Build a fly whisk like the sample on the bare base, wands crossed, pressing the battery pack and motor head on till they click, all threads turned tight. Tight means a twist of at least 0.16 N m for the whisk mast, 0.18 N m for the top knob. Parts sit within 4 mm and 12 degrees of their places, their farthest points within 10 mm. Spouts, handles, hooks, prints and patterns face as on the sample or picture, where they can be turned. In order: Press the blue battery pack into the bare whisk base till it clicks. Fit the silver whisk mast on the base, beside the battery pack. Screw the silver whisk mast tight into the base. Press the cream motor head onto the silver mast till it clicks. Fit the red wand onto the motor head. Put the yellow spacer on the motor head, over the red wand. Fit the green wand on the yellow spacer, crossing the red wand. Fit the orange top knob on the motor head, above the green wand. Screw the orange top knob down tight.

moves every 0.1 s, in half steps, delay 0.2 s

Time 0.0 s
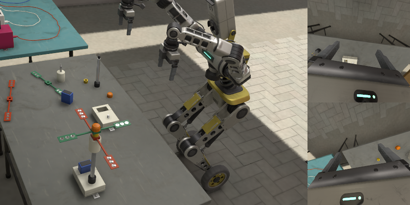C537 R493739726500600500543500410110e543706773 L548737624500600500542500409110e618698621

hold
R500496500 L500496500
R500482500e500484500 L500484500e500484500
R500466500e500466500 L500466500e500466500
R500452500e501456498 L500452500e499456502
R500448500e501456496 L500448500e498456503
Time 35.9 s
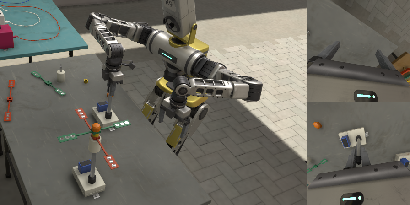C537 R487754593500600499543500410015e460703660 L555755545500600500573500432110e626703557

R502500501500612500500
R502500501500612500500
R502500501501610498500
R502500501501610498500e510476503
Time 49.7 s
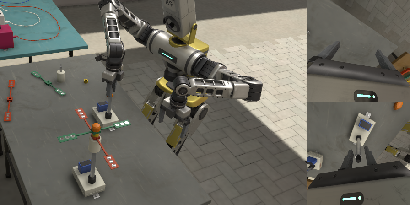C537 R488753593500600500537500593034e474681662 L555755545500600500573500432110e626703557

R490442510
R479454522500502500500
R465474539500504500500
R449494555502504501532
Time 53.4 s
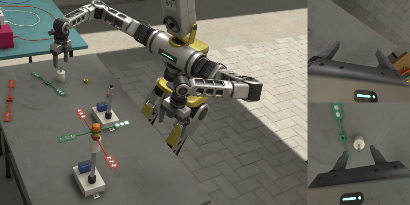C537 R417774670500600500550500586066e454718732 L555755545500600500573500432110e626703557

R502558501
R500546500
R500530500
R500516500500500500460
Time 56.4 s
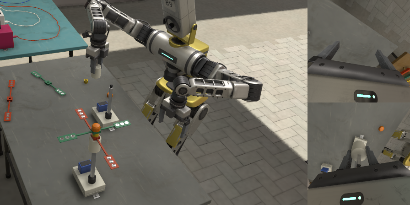C537 R470738613500600501547500588041e456691683 L555755545500600500573500432110e626703557

R556468439
R544486452498498499500
R526506470
R514518483
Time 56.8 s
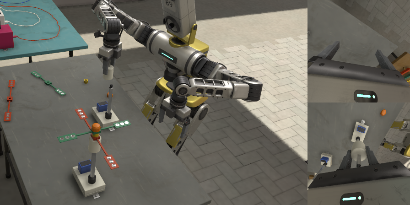C537 R484728598500600501547499588041e467686666 L555755545500600500573500432110e626703557

R505520493
R501516498
hold
R497504500
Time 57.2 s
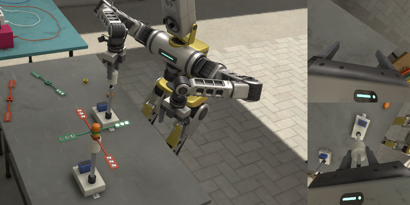C537 R488731593500600500546500589041e469687662 L555755545500600500573500432110e626703557

hold
hold
hold
R500502500
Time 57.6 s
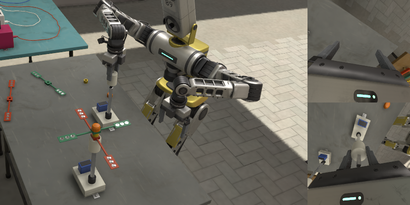C537 R487732593500600500546500589041e468687662 L555755545500600500573500432110e626703557

R500504500500502500500
R499508502
R499512502
R497514500
R500512500
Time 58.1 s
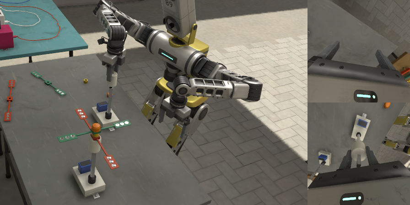C537 R487734593500600500547500588041e468688662 L555755545500600500573500432110e626703557

R500506500
hold
hold
R500510500
R500518500
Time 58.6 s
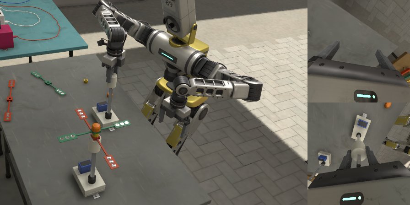C537 R487735593500600500547500588041e467688662 L555755545500600500573500432110e626703557

R500528500
R500536500e496506499
R500538500
R498542499
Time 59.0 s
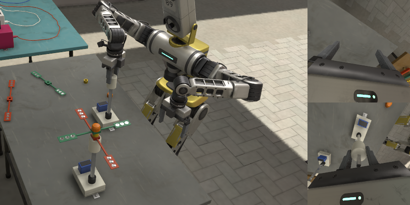C537 R487737593500600499547501588041e467689662 L555755545500600500573500432110e626703557

hold
R498540499
hold
hold
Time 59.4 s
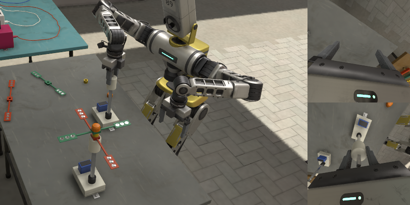C537 R487738593500600499547501588041e467689663 L555755546500600500573500432110e626703557

R498526499
R498518499
R500510500
R500500500
R500498500
R500496500
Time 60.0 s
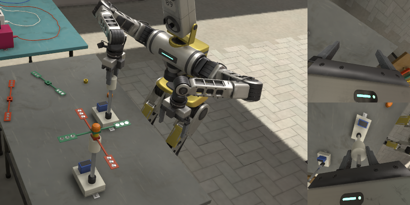C537 R487738593500600499547500588041e467689662 L555755545500600500573500432110e626703557

hold
hold
R500496500500500500520
hold
hold
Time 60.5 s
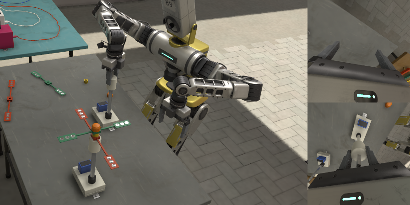C537 R487738593501600500547500588041e467689662 L555755545500600500573500432110e626703557

R500500500
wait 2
R500498500
R500492500
R500480500
